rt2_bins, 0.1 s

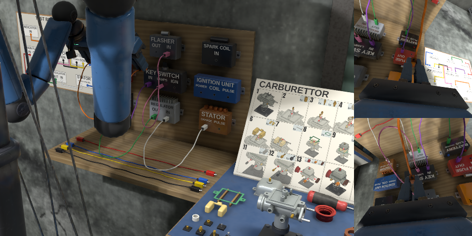R 505 -19 325, 64 -10 -76, 15 99 -1, 12. L 508 191 321, 64 10 -76, -16 99 -1, 12. Base. Camera -676 -776 677, 83 44 -36, 47 -88 2

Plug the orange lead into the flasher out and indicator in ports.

0 143 134 135 128 129 137 255 141 126 136 128 128 117 255 128 128 128
